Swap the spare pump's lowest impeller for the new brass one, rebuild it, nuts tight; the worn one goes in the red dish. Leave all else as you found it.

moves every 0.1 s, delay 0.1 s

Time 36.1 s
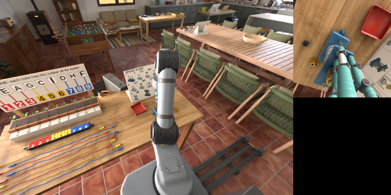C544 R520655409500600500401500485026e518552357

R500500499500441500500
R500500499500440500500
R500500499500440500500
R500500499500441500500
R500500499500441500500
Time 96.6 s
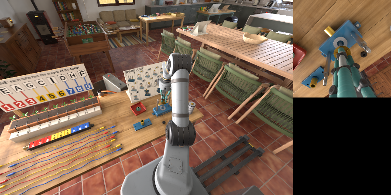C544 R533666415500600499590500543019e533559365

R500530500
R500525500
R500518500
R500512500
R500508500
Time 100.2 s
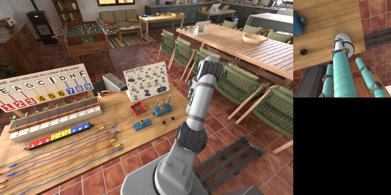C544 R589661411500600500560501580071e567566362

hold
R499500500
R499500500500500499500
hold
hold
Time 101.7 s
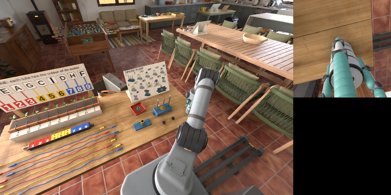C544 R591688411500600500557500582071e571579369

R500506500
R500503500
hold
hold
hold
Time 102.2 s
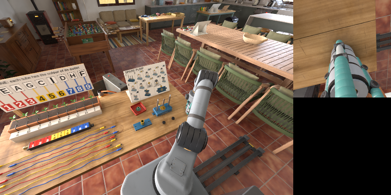C544 R591692411500600500557500582057e571581370

hold
R501500500500500500492
hold
hold
hold
R500492500
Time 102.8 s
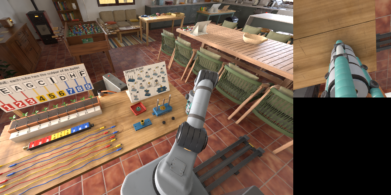C544 R591692411500600500557500582056e571581370

R499482500
R497468500e497482489
R494457500
R489451500
R483451501
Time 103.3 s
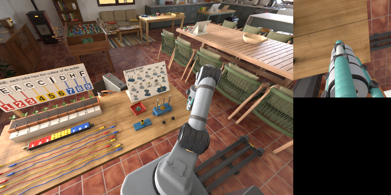C544 R590677411500600501557499582056e569574366

R476453502
R470456502
R465460501
R461464502
R458468503
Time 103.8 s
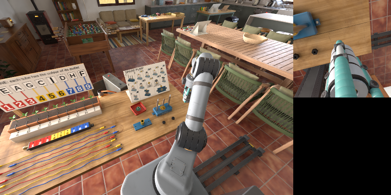C544 R575654412500600500557499582056e559560359

R455472503
R452477503500499500500
R450482503
R449489502
R451496502
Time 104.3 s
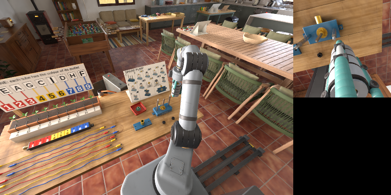C544 R550641414500600501557499582056e544554357

R460504503
R471512502
R484519500
R494521500
R499518499
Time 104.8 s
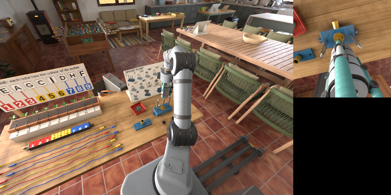C545 R533648415501600500557500582056e534554359

R501512500
R500505500
hold
hold
hold
R500507500
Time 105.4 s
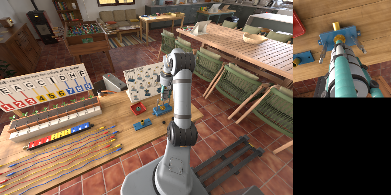C545 R533653415500600500557500582056e534555361

R500515500500501500500
R500519500
R500520500
R501521499
R500520499
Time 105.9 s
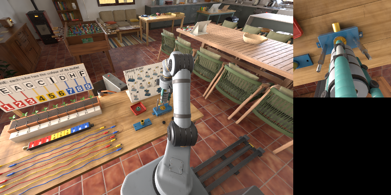C545 R533661415500600500557500582056e534558364

R500520499
R500520500
R500521500
R500521500
R500519500
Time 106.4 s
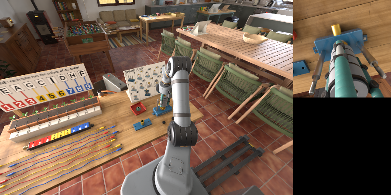C545 R533674415500600500557500582056e534563368

R500516500
R500512499
R500509499
R500506499
R500503500
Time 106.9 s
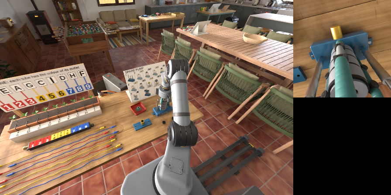C545 R533683415500600500557500582056e534568372

hold
hold
R500501500500500500510
R500501500500500500507
hold
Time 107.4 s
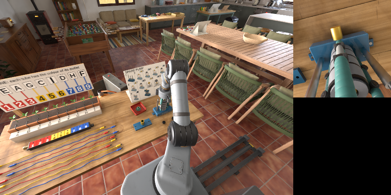C544 R533684415500600500557500582060e534568373

hold
R500499499500500500507
R500491499
R500481500
R500467500
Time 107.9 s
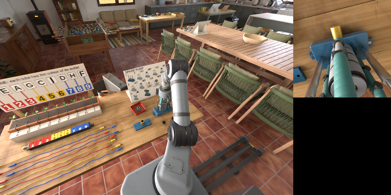C545 R533681415500600501557500582070e534567372

R500456500
R500449500
R500447500499500500472
R499449500
R498454499
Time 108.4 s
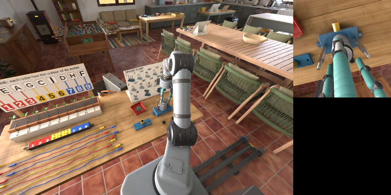C544 R533656415500600501557499582068e534557362

R493464494
R485474487
R474485479e491487481
R466494471
R462503467
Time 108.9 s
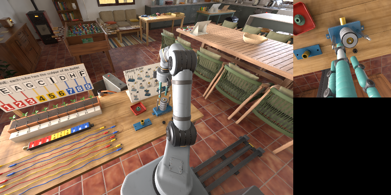C544 R525641408500600501557499582042e531550353

R460511466
R460519467
R463524469
R466528471
R468533473
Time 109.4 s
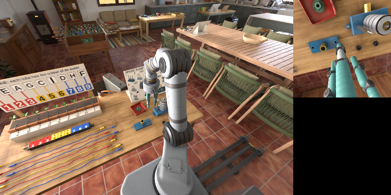C544 R504650390501600501557499582042e521545343

R472538476
R476542480
R483541485
R490536491500499501500
R496526496
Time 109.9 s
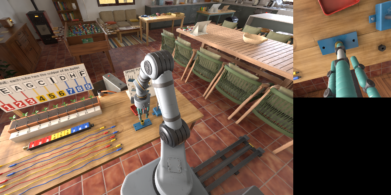C544 R491671380501600500557500582042e508549348

R499516499
R500507500
hold
hold
R500507500
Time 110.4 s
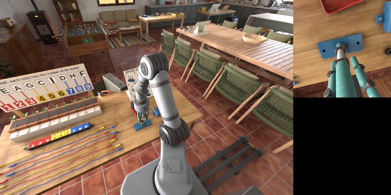C544 R490678379500600500557500582042e505553353

R500515500
R500520501
R500520501
R500516500
R500510500500500500471
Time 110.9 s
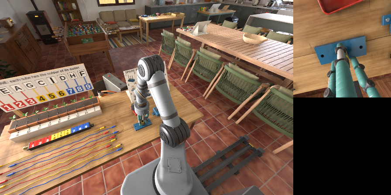C544 R490686379500600500557500582042e502558358

R500506500
R500503500
hold
hold
hold
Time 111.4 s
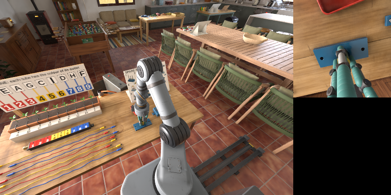C544 R490689379500600500557500582028e501560360

hold
R500491500
R501481500
R501466501
R502453502
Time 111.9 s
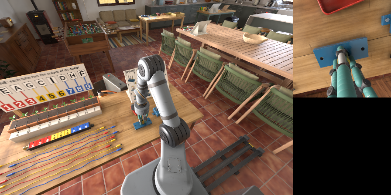C545 R490684379500600499557500582028e502558358

R504446504
R507446507
R511448510
R515449514
R520452518
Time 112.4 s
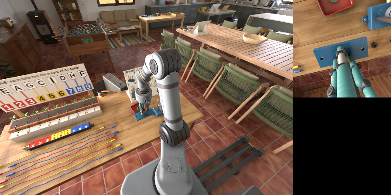C545 R494656382500600499557501582028e513545343

R525457522
R531464527
R535471531
R539480533
R541489534
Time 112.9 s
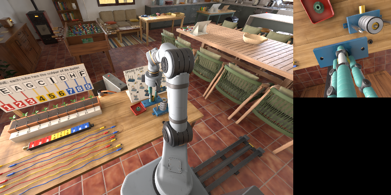C545 R510637396500600499557501582028e523544341

R541498534
R539505533
R533511528
R525514521
R515512512
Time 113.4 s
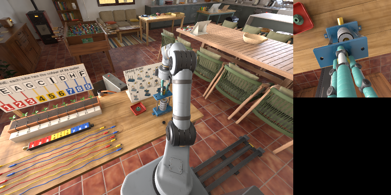C545 R530640412500600499557501582028e531551355

R505509505
R500504501
hold
hold
hold
hold
